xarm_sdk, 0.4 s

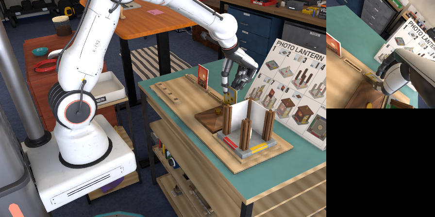R 705 6 119, -18 0 -98, 98 -4 -18, 18, tips 21 31 177, 30 70 174, 7 69 170, -14 61 79, -31 60 72. Base. Camera -48 -730 688, 41 74 -54, 85 -53 -7
arm.set_servo_cartesian([705.1, 5.5, 119.0, -169.9, 0.5, 88.0])
arm.set_gripper_position(109)
arm.move_thumb(21.1, 30.6, 176.6)
arm.move_index(29.6, 70.4, 174.1)
arm.move_middle(6.7, 68.6, 170.4)
arm.move_ring(-14.4, 60.7, 79.4)
arm.move_little(-31.3, 59.6, 71.9)
base.move(0.0, 0.0, 0.0)

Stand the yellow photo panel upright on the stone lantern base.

arm.set_servo_cartesian([704.7, 5.1, 118.7, -170.0, 0.4, 87.9])
arm.set_gripper_position(34)
arm.move_thumb(21.1, 45.6, 176.6)
arm.move_index(29.6, 65.4, 171.1)
arm.move_middle(6.7, 65.6, 167.4)
arm.move_ring(-14.6, 61.1, 79.0)
arm.move_little(-30.7, 59.5, 71.9)
base.move(-0.2, 0.0, 0.0)
